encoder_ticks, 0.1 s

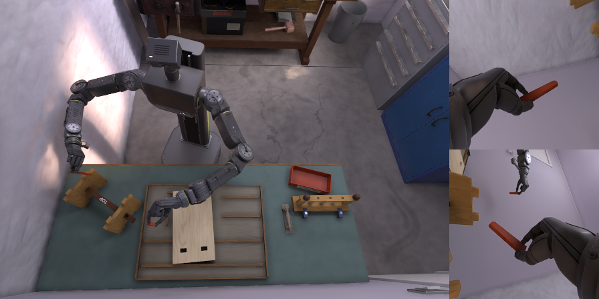R joints 36 68 -30 111 134 -8 -111, 594 -255 292, 96 14 -23, 1 83 56, 7, tips 13 26 104, 13 52 105, 5 38 52, -9 36 47, -18 35 43. L joints 77 46 -53 83 108 -23 -90, 703 181 397, 96 -17 -21, 6 90 -44, 6, tips 13 -27 104, 13 -53 105, 5 -37 54, -8 -35 49, -18 -35 44. Torso joints 639. Base. Camera 771 425 1306, -42 -8 -90, -28 96 5
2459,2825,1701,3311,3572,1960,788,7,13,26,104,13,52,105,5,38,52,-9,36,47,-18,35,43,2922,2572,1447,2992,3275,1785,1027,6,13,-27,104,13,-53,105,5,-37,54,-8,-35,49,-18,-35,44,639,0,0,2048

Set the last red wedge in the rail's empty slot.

2474,2834,1679,3316,3566,1974,797,0,14,38,100,15,41,101,5,38,52,-9,36,47,-18,35,43,2921,2573,1448,2993,3276,1785,1027,0,13,-33,102,14,-47,103,5,-37,54,-8,-35,49,-18,-35,44,639,1,-1,1988
